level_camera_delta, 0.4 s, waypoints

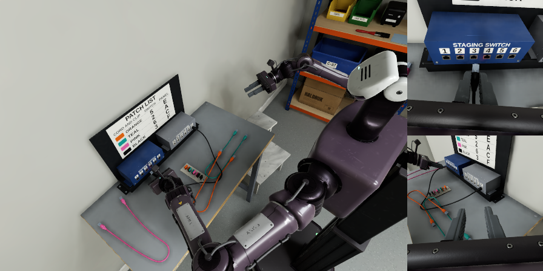R 181 730 887, -88 39 -27, -29 0 96, 30. L -271 879 517, -58 55 60, 72 -1 70, 13. Base. Camera 965, -4 76 64, 100 6 0

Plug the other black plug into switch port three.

R501500500 L498515503500500500488 B500500500
